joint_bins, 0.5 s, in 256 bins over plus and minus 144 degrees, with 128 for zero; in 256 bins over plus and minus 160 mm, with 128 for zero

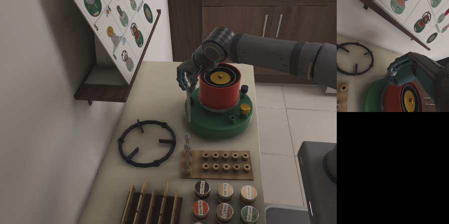R joints -49 29 -75 91 18 47 18, 539 -119 242, 0 0 -100, 74 -67 -1, 11, tips 13 26 104, 20 50 105, 5 50 105. Torso joints 498. Base. Camera 451 492 775, 17 -68 -71, -98 -16 -9

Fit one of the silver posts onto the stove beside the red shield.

146 140 130 111 131 141 143 0 128 128 128 128 128 128 128 128 128 128 128 128 128
